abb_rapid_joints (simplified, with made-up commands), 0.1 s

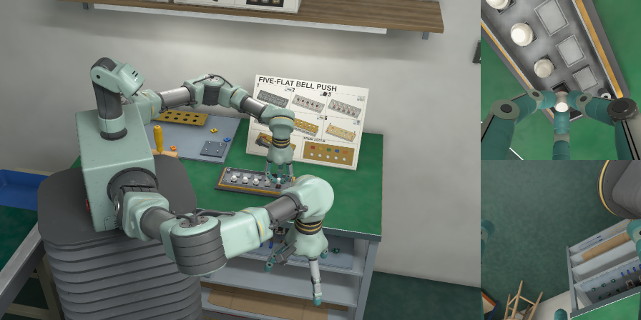R joints -16 118 19 109 -95 98 86, 383 -438 276, 0 0 -100, 0 100 0, 142, tips 0 -82 147, 71 41 147, -71 41 147. L joints 82 30 -91 84 -128 101 84, 558 162 55, 0 0 -100, 49 87 0, 14, tips 0 16 146, 12 -7 147, -13 -6 146. Torso joints 353. Base. Camera -16 -1226 1254, 24 76 -60, 95 -30 0
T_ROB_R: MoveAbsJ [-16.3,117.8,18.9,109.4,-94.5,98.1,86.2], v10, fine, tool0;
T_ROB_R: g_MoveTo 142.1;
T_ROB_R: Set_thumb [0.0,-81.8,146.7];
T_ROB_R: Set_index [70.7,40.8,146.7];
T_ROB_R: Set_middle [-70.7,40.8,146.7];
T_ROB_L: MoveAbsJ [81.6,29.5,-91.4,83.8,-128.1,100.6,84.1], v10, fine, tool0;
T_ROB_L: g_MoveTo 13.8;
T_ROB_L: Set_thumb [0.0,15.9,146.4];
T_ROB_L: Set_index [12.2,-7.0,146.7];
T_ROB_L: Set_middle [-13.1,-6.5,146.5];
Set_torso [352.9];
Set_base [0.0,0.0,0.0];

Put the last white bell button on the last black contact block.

T_ROB_L: MoveAbsJ [80.6,29.2,-91.6,82.9,-128.5,99.7,84.1], v50, fine, tool0;
T_ROB_L: g_MoveTo 0.0;
T_ROB_L: Set_thumb [0.0,13.6,145.8];
T_ROB_L: Set_index [8.0,-4.5,144.6];
T_ROB_L: Set_middle [-9.6,-4.1,144.6];
Set_base [0.0,-0.1,0.0];
